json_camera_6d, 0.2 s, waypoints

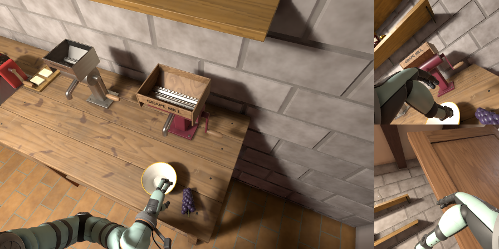R -31 308 130, -17 -80 58, 89 -38 -27, 81, tips 13 -10 103, 18 89 104, 3 90 105. L -64 235 733, 33 5 94, -9 100 -2, 55, tips 13 -6 105, 18 -73 106, 4 -73 105. Camera 908, -2 -55 -84
{"right": {"position": [-0.031, 0.308, 0.130], "rotation": [-0.434, -0.469, -0.769, 0.886, -0.379, -0.269], "gripper": 0.081, "thumb": [0.013, -0.010, 0.103], "index": [0.018, 0.089, 0.104], "middle": [0.003, 0.090, 0.105]}, "left": {"position": [-0.064, 0.235, 0.733], "rotation": [0.940, 0.073, -0.333, -0.086, 0.996, -0.024], "gripper": 0.055, "thumb": [0.013, -0.006, 0.105], "index": [0.018, -0.073, 0.106], "middle": [0.004, -0.073, 0.105]}}

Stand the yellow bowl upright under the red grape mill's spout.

{"right": {"position": [-0.031, 0.308, 0.130], "rotation": [-0.435, -0.469, -0.769, 0.885, -0.379, -0.269], "gripper": 0.081, "thumb": [0.013, -0.010, 0.103], "index": [0.018, 0.089, 0.104], "middle": [0.003, 0.090, 0.105]}, "left": {"position": [-0.099, 0.261, 0.757], "rotation": [0.964, 0.137, -0.229, -0.142, 0.990, -0.006], "gripper": 0.054, "thumb": [0.013, -0.006, 0.105], "index": [0.018, -0.073, 0.106], "middle": [0.004, -0.073, 0.105]}}
